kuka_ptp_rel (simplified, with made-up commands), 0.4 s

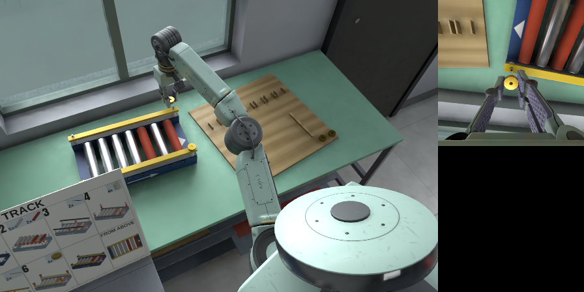R joints 35 110 -85 38 -81 109 -166, 865 -163 122, 0 1 -100, 14 99 1, 24. Torso joints 606. Base. Camera 132 344 1083, 40 -42 -81, -67 -74 5

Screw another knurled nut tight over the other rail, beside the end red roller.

PTP_REL {A1 4.92, A2 -0.41, A3 1.56, A4 9.05, A5 1.55, A6 -0.70, A7 4.58}
GRIP(14.0)
